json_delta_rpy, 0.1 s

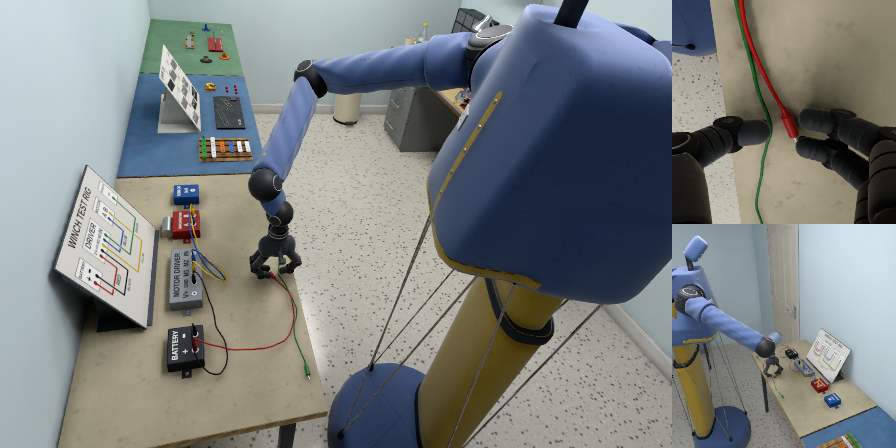R 556 -98 21, 3 -6 -100, 94 33 1, 24, tips 0 -24 159, 15 22 160, -15 23 160. Base. Camera 407 807 1017, -2 -77 -64, -99 -9 13

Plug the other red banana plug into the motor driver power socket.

{"arm": {"position": {"x": 0.4, "y": 2.5, "z": 0.2}, "rotation": {"roll": 0.0, "pitch": -0.1, "yaw": 8.2}}}
